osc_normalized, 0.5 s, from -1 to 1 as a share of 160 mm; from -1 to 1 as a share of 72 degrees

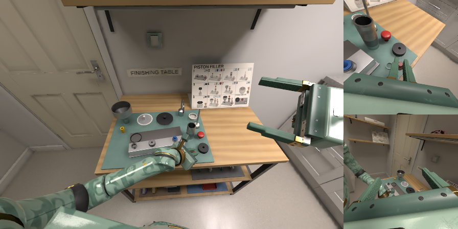R 377 -134 444, 30 95 -7, 89 -25 39, 110. L 434 -31 77, 58 -53 -62, -67 -74 0, 12. Base. Camera 129 16 626, 69 14 -71, 20 -98 0

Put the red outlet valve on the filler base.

[0.000, 0.000, 0.000, 0.000, 0.000, 0.000, -1.00, -0.042, 0.664, 0.248, 0.005, 0.003, 0.113, 1.00, 0.000, 0.000, 0.000]
